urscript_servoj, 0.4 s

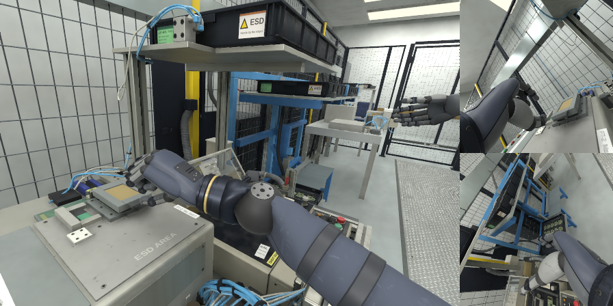R joints 36 13 -44 140 -3 -96 137, 493 0 1142, 58 80 -16, 72 -60 -36, 96, tips 15 -12 123, 21 106 124, 4 106 125, -13 107 122, -28 104 102. L joints -35 22 55 112 -35 -28 72, 274 742 998, 38 75 -54, -26 -47 -84, 22, tips 16 -20 125, 17 -71 125, 6 -44 72, -10 -40 63, -21 -39 57. Torso joints 714. Camera -98 648 1179, 94 -17 -30, -17 -98 5
servoj([0.6215, 0.2304, -0.7684, 2.4441, -0.0453, -1.6717, 2.3972]) # right
rq_move(0) # right
set_thumb([0.015, -0.012, 0.123]) # right
set_index([0.021, 0.106, 0.124]) # right
set_middle([0.004, 0.106, 0.125]) # right
set_ring([-0.013, 0.107, 0.122]) # right
set_little([-0.028, 0.104, 0.102]) # right
servoj([-0.6040, 0.3919, 0.9620, 1.9461, -0.6052, -0.4941, 1.2499]) # left
rq_move(197) # left
set_thumb([0.016, -0.020, 0.125]) # left
set_index([0.017, -0.071, 0.125]) # left
set_middle([0.006, -0.044, 0.072]) # left
set_ring([-0.010, -0.040, 0.063]) # left
set_little([-0.021, -0.039, 0.057]) # left
set_torso([0.714])

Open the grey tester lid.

servoj([0.6249, 0.2277, -0.7686, 2.4445, -0.0449, -1.6761, 2.3964]) # right
servoj([-0.6233, 0.4017, 0.9574, 1.9471, -0.6225, -0.5042, 1.2858]) # left
rq_move(226) # left
set_thumb([0.016, -0.028, 0.123]) # left
set_index([0.017, -0.066, 0.125]) # left
set_middle([0.006, -0.044, 0.067]) # left
set_ring([-0.009, -0.040, 0.058]) # left
set_little([-0.020, -0.040, 0.054]) # left
